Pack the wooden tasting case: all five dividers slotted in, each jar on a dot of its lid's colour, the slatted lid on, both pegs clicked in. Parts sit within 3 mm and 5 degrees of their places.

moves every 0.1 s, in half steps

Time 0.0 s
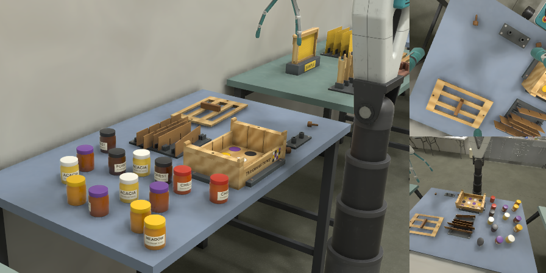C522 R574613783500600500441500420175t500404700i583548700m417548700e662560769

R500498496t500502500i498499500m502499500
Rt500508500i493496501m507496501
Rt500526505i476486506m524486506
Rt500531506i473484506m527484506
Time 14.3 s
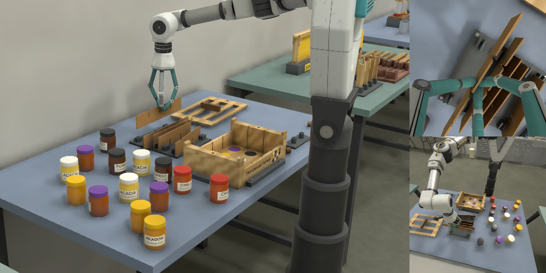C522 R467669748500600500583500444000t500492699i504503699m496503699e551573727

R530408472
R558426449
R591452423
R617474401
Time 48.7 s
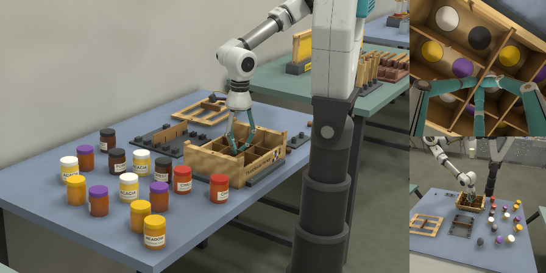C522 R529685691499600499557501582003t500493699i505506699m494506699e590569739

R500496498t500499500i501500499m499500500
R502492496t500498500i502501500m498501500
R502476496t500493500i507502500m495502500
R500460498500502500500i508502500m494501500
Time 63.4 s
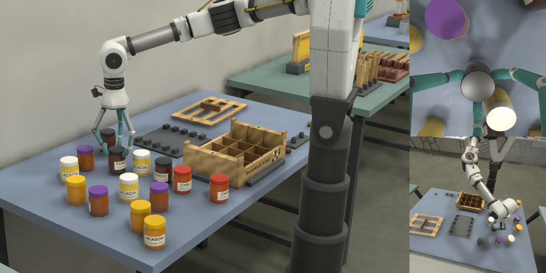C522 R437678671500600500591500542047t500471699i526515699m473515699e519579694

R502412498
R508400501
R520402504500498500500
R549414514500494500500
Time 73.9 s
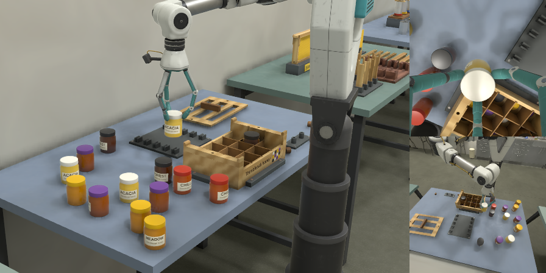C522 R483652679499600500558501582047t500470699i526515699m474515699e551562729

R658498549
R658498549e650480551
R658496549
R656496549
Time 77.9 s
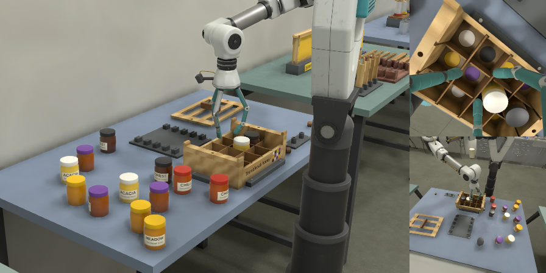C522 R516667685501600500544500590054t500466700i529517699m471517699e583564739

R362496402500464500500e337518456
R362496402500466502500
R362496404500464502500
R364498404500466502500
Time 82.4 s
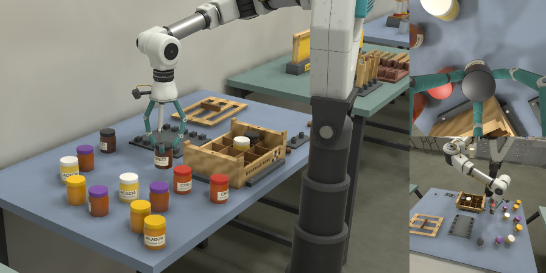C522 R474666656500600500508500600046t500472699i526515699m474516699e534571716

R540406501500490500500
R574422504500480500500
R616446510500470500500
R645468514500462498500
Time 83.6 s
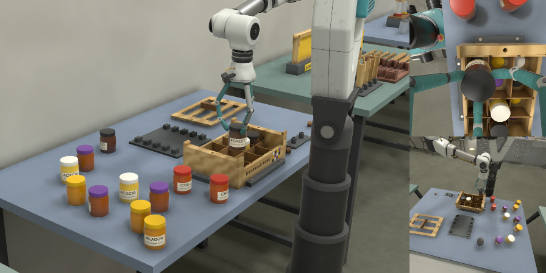C522 R528655662500600500458500591046t500472699i526515699m474516699e570560737

hold
hold
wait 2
R500506496502500500500
R502520496504498500500
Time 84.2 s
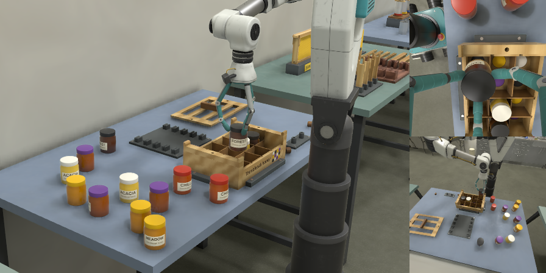C522 R529656662500600500458500591046t500472699i526515699m474516699e570560737

R502546496
R502568496
R502586498
R502592498
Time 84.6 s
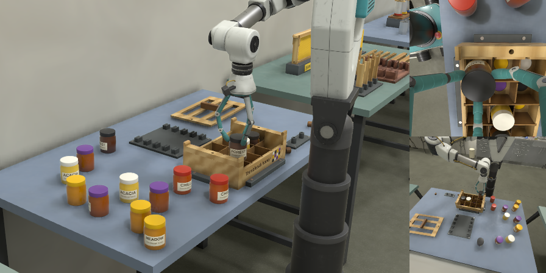C522 R529665662500600501457499590046t500472699i526515699m474516699e567565735

R502582498
R500566496
R500542498
R500524496e500508498
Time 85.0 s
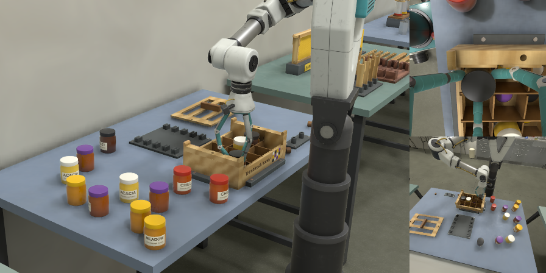C522 R529678662500600501457499590046t500472699i526515699m474516699e566572734

R502510496e500498500
R500504496
Rt500510498m517491495
hold
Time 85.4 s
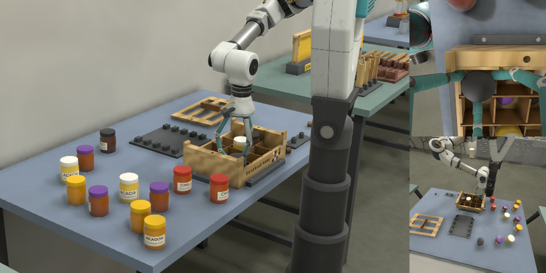C522 R529680662500600501458499591046t500472699i525516699m473515699e566572734

hold
Rt500505499i492495498m509496498
Rt500501500i500500501m500500501
R500496498t500499500i501500500m499501500
R502492498t500498500i502500500m499501500
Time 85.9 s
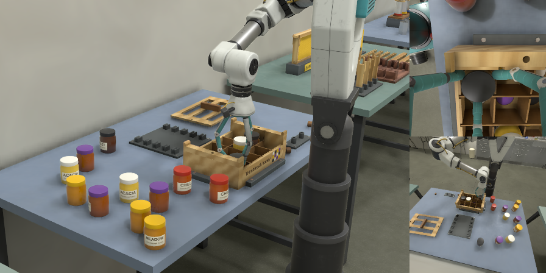C522 R529679662500600501458499591049t500471699i526517699m471516700e566572734

R502480498t500498499i502500499m499501499
R500462496t500498500i502501500m499501500
R489444491
R469434481t500498500
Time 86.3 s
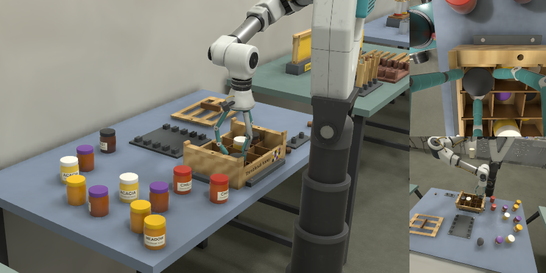C522 R528674662500600501457499590053t500468699i528518699m470517699e566570734

R433450466t500498500i501500500
R398472451
R371494439t500499501
R359504434i501500500
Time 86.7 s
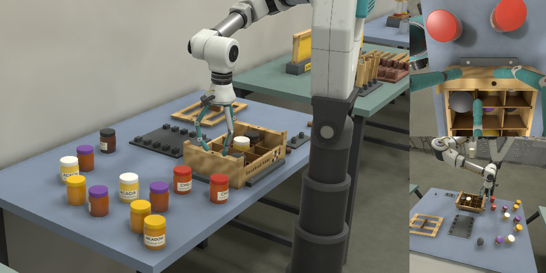C522 R511669655500600502457499590055t500466699i529518699m470517700e553569729

R357508430498500500500
R357510430e398514425
R357510432
R357508432
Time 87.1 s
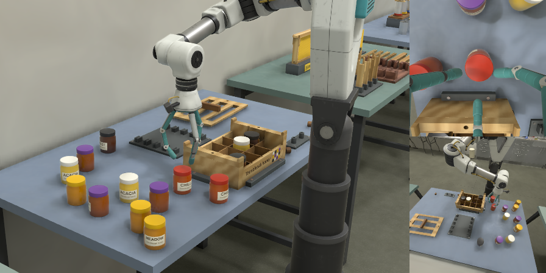C522 R488671643501600501457500590055t500466700i529518699m470517700e534572716

R357508432
R359508432
R361510434
R371508439
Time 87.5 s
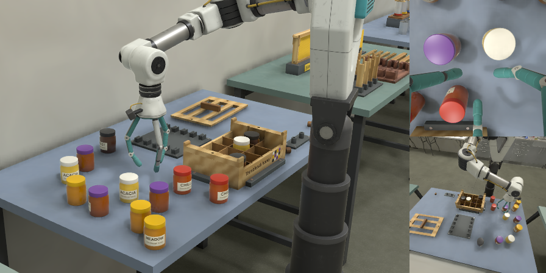C522 R464673633501600501457500590055t500466700i529518699m470517700e520575699

R396506449
R427504464
R460500479
hold
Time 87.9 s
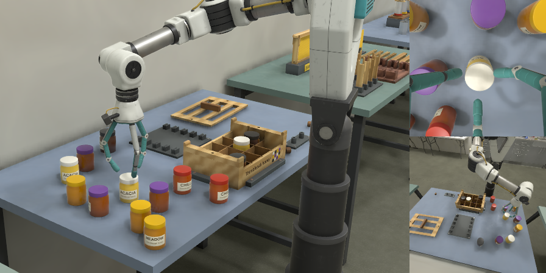C522 R452674627501600501457500590055t500466700i530518699m470517700e513576686

hold
hold
hold
R500508498t500497500i502501500m498501500
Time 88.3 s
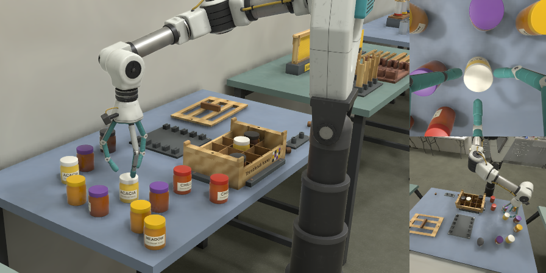C522 R451674627500600501457499590055t500466700i530518699m470517700e513576686

R500518500498502500500
R500532500i502501500
R500536500
R500534498
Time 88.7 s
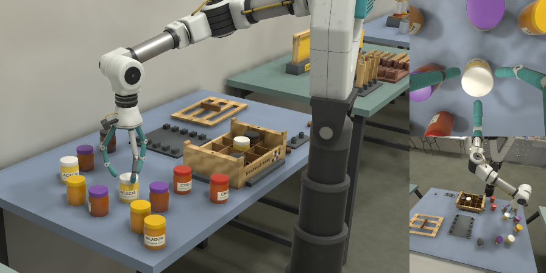C522 R451679627500600500458500591060t500463700i531519699m469518699e513579686

R502526496
hold
hold
R500500498
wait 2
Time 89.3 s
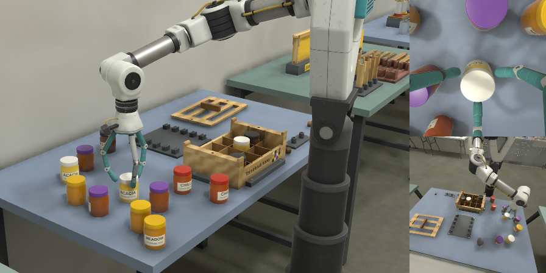C522 R451681627500600500458500591060t500463700i531519699m469518699e513581685

hold
Rt500505500i496497500m504498500
R502498498
Rt500505500m504497500
Rt500505500i496498500m504497500
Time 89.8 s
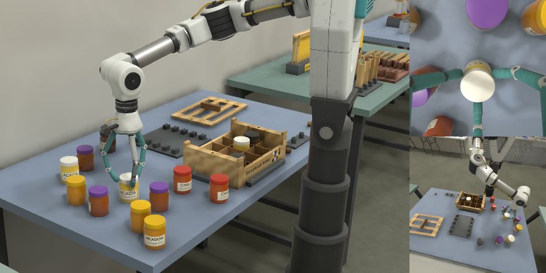C522 R451682627500600500458500591051t500469700i528516699m472516700e513581685

Rt500505500i496498500m504497500
Rt500501500i500500501m500501500
Rt500505498i494497498m506496498
Rt500510497i488493496m513493496
Rt500513496i484490495m517490495
Ri485491496
R500486498t500512497m516490496
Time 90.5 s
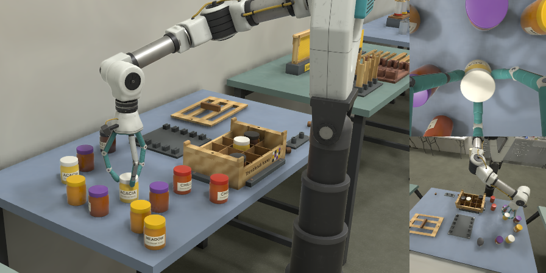C522 R451682627500600500458500591046t500471699i526515699m474516699e513581685

R500468498
R500442498i485491496m516489496
R502418496
R504402498
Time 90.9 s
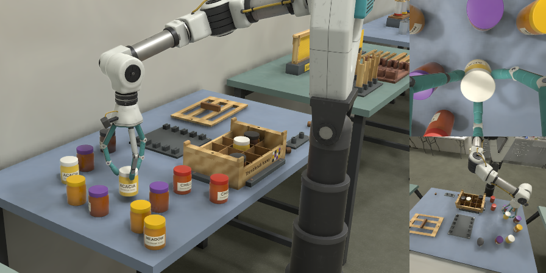C522 R451675627500600500458500591046t500472699i526515699m474516699e513577687

R508396501
R527402512
R554414527
R591438546
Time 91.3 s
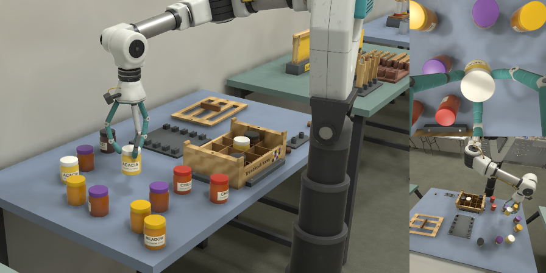C522 R454659629500600500458500591046t500471699i526515699m474516699e514569693

R621462564
R642482576
R652492581
R654496581
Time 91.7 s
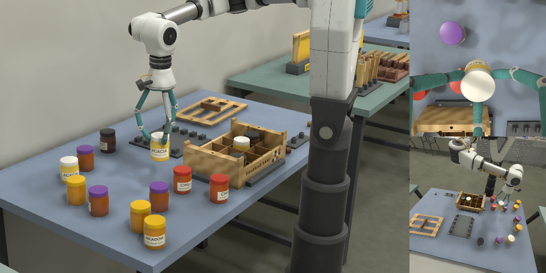C522 R475655641499600500458500591046t500471699i526515699m474516699e528565711

R654496581
R654496581
R656496581e639484586
R656496579e650480579
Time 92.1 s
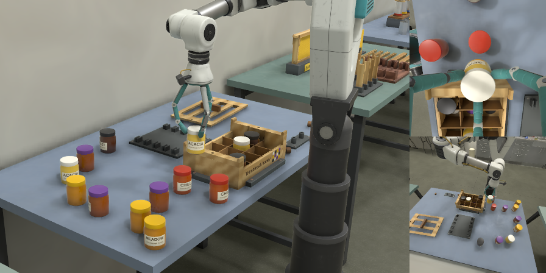C522 R501655655499600499458500591046t500471699i526515699m474516699e549564728

R656496579i484492496m515488495e663478570
R654496579e678478561
R650498579
R627508565
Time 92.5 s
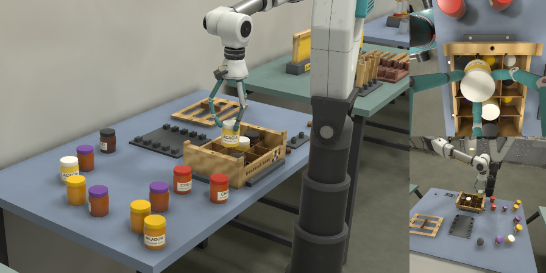C522 R526655669500600499458500591046t500471699i525516699m473515699e577560739

R589522544
R548528522502498498500
Rt500511498i486491496m517490495
R504508500
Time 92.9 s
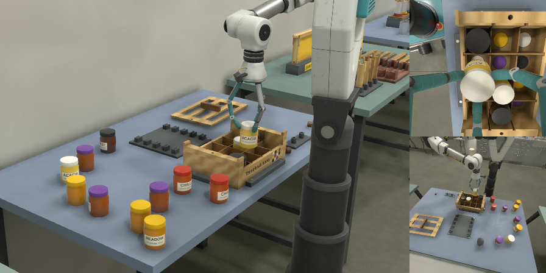C522 R537659675500600500458500591046t500471699i525516699m473515699e591560740

hold
R502498496
hold
R500498496
R500504496
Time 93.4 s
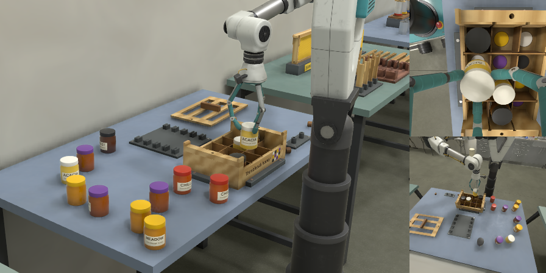C522 R538659675500600500457500590046t500471699i525515699m473515699e591560740

R500516496500502500500
R500538496
R500560496
R500576496
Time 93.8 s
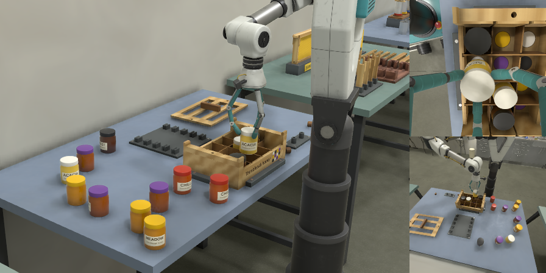C522 R537664675501600500458500591046t500471699i525515699m473515699e589562740

R500582498
R500570498e488524495
R502552498e492514497
R502530496
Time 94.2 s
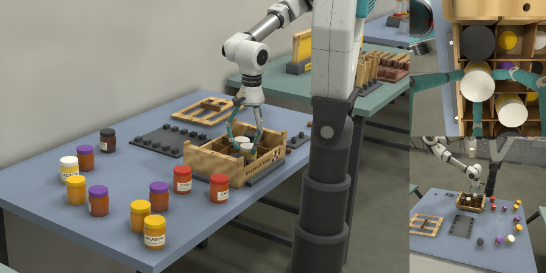C522 R537677675501600500458501591046t500471699i525515699m473515699e586567739

R500516496
R500508496
Ri486491496
hold
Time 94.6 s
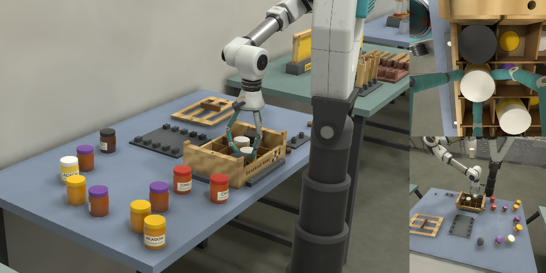C522 R537680675500600500458500591046t500471699i525515699m474515699e585568739

hold
Rt500506499i493495498m508495498
Rt500501500i499500500m500499500
R502496498t500499500i501501500m499500500
R502492498t500498500i501501500m498501500
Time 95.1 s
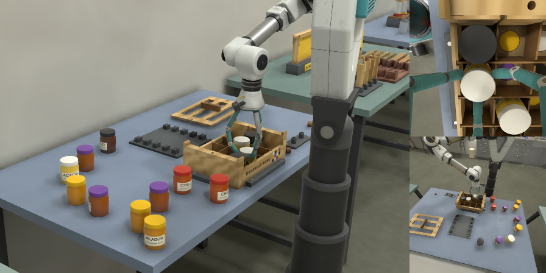C522 R537680675500600500458500591050t500469699i527516699m472516699e585568739

R502478498t500498500i501501500m498501500
R498460496t500498500i501501500m498501500
R489442485500502500500
R472434472500506500500
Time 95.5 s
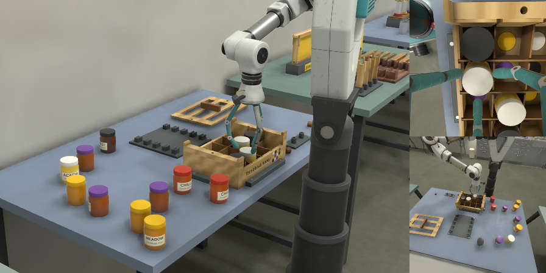C522 R536673674500600500459500591054t500467699i528517699m470517699e586566739

R443450443500512500500t500499500i501500500
R415472417500520500500
R394494397500524500500t500499500e347534453
R383502386500528500500e341538438
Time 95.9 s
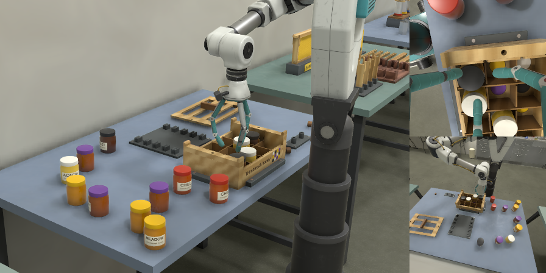C522 R523669662501600500469501595055t500466699i529517699m470517699e569569735

R381506384500528500500i501501500e348536427
R383506384500528502500
R383508384500528502500
R383510386500528502500
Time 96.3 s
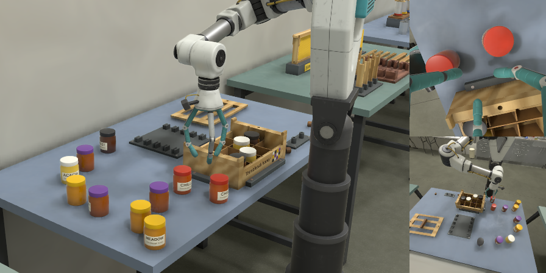C522 R503670643501600500484500599055t500466699i530517699m470517699e543575722

R383510386500528502500
R383510386500528502500
R387510388502528502500
R395510393502526502500
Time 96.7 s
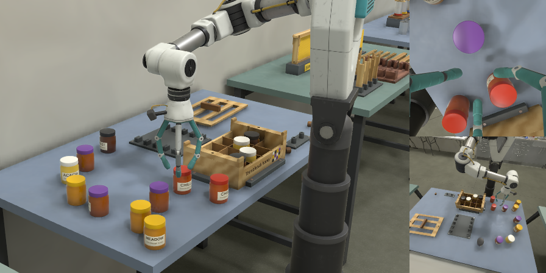C522 R484673625501600500501500600055t500466699i530517699m470517699e526581703

R413506412500520502500
R439504439500514502500
R467502467500508502500
R487500485
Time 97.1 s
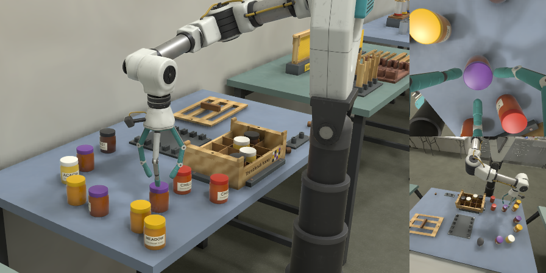C522 R473674615501600500509499600055t500466699i530517699m470517699e517583690

hold
hold
hold
R500508498t500497500i502501500m498501500
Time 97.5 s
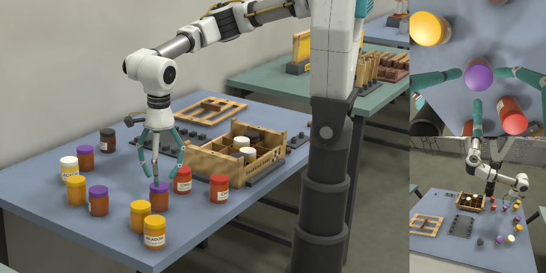C522 R473674615500600500509500600056t500466699i530517699m470517699e517583690

R500518500
R500532500m498501500
R500538500
R500534498
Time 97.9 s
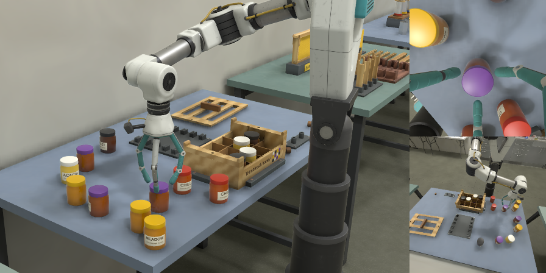C522 R473679615500600500509500600060t500463699i531518699m468518699e518585689

R502526498
hold
R502506496
hold
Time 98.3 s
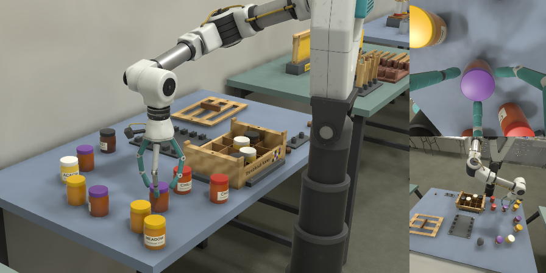C522 R473681615500600500509500600060t500463699i531518699m468518699e518587688

R500500496
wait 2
Rt500505500i496498500m504498500
hold
Rt500505500i496498500m504498500
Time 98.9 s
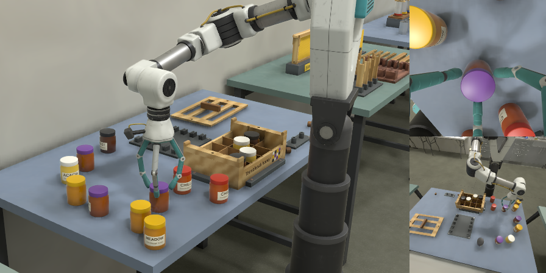C522 R473682615500600500509500600053t500467699i529517699m471517699e518587688

Rt500505500i496498500m504498500
Rt500505500i496498500m500499500
Rt500501500i499499500m501499500
Rt500504498i494496498m508496498
Rt500509497i488492496m514492496
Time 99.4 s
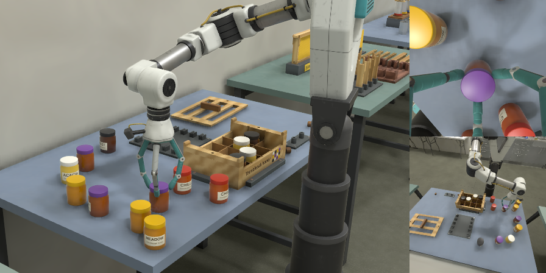C522 R473682615500600500509500600048t500470699i526515699m473516699e518587688

Rt500513497i484490495m517490495
Ri485492496m516491496
R500488498
R500472498
R500448498i485491496
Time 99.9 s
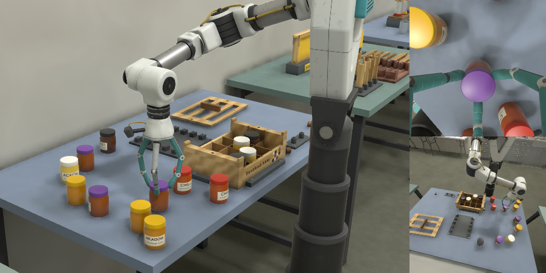C522 R473680615500600500509500600047t500471699i526516699m473516699e518586688

R502426498
R502410500
R504402502
R511404515500502500500
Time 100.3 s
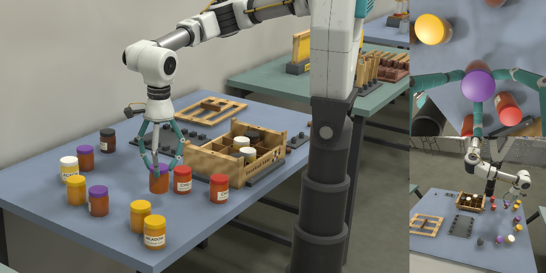C522 R473666615500600500509500600047t500471699i526516699m473516699e517580691

R523414534500506500500
R539432565500510500500
R556458599500516500500
R570478624500518500500
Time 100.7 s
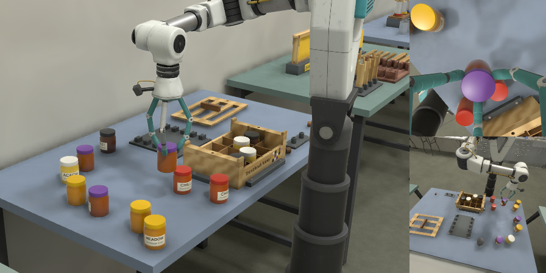C522 R479656627499600500515500599047t500471699i526516699m473516699e522574702

R579490635500520498500
R581494639500520498500
R581496639500520498500
R581496637502522498500
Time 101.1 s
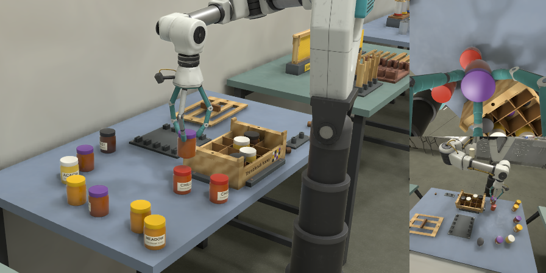C522 R492655650499600499526501596047t500471699i526516699m473516699e540571721

R581494637502522498500
R579494637502522500500
R579496639500520500500e657466567
R579498639500520500500
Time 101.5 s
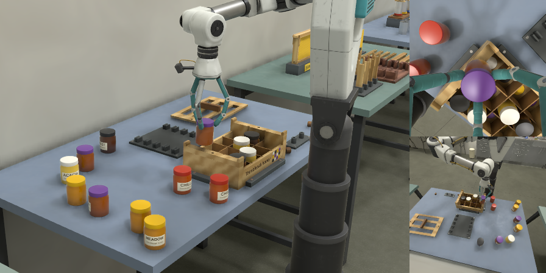C522 R505655674499600500538501593047t500471699i526516699m473516699e564568734

R581498639502520498500
R581498637502520498500
R581498637502520498500
R579498637502520498500
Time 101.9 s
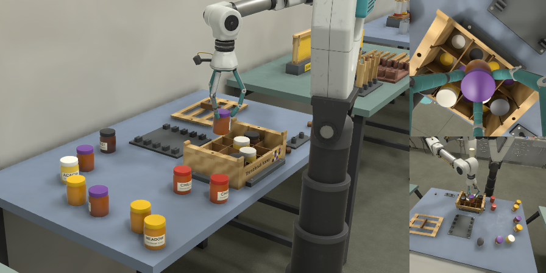C522 R518655697500600500548500588047t500471699i526516699m473516699e590562740

R577498633502520500500
R567496616500518500500
R551496589500514500500
R532496555t500511498m515489496
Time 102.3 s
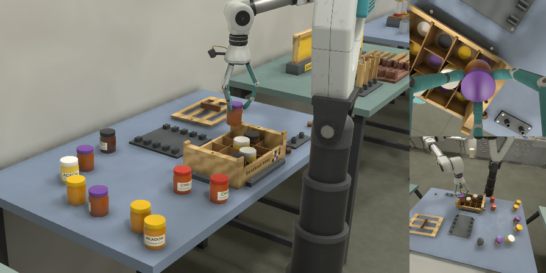C522 R529656716500600500557501582047t500471699i526516699m473516699e610558740

R516496523502504498500
R505496506
hold
Ri486491496m516491495
